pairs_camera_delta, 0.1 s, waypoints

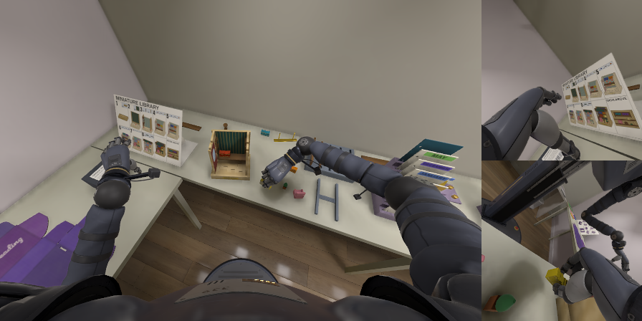R 110 97 694, -44 47 77, -60 48 -64, 7, tips 15 31 124, 16 61 125, 7 45 64, -10 41 58, -21 41 52. L -397 -15 590, -27 1 96, 32 94 8, 96, tips 15 12 123, 21 -106 124, 4 -106 125, -13 -107 122, -28 -104 102. Base. Head 0 52. Camera 671, 0 -62 -79

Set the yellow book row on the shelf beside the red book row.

R: position x=-15 y=-6 z=-8 rotation rx=+0.0 ry=+5.8 rz=+8.2 grip=-7 thumb thumb_x=+1 thumb_y=+8 thumb_z=-2 index index_x=+1 index_y=-6 index_z=-1 middle middle_x=+0 middle_y=+0 middle_z=+0 ring ring_x=+0 ring_y=+0 ring_z=+0 little little_x=+0 little_y=+0 little_z=+0 | L: position x=+0 y=+0 z=+0 rotation rx=+0.3 ry=-0.2 rz=-0.1 | base forward=+0 left=+0 turn_left=+0.0 | head pan=+0.3 tilt=-0.2
